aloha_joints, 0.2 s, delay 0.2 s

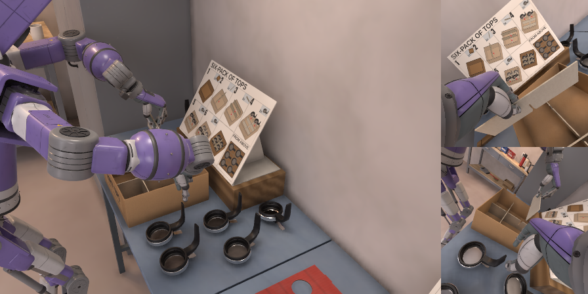R joints 77 99 -74 89 135 -70 -93, 327 -477 158, 0 0 -100, 33 94 0, 22, tips 15 21 124, 15 73 125, 6 43 74, -10 40 66. L joints 115 -3 -95 93 58 -77 80, 447 -194 218, 0 1 -100, -92 38 1, 0, tips 15 -39 124, 22 -51 126, 4 -52 124, -13 -51 121. Torso joints 471. Base. Camera -193 -1174 859, 59 61 -54, 72 -69 0
[2.009, -0.058, -1.656, 1.630, 1.006, -1.338, 1.391, 0.00, 0.015, -0.039, 0.124, 0.022, -0.051, 0.126, 0.004, -0.052, 0.124, -0.013, -0.051, 0.121, 1.346, 1.719, -1.292, 1.551, 2.348, -1.227, -1.627, 0.23, 0.015, 0.021, 0.124, 0.015, 0.073, 0.125, 0.006, 0.043, 0.074, -0.010, 0.040, 0.066, 0.471, 0.000, 0.000, 0.000]

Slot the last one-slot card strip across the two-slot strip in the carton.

[1.907, -0.112, -1.623, 1.501, 0.999, -1.142, 1.033, 0.00, 0.017, -0.056, 0.117, 0.020, -0.039, 0.121, 0.004, -0.051, 0.123, -0.012, -0.049, 0.121, 1.347, 1.720, -1.291, 1.552, 2.348, -1.227, -1.625, 0.23, 0.015, 0.021, 0.124, 0.015, 0.073, 0.125, 0.006, 0.044, 0.074, -0.010, 0.041, 0.066, 0.471, 0.000, 0.000, 0.000]
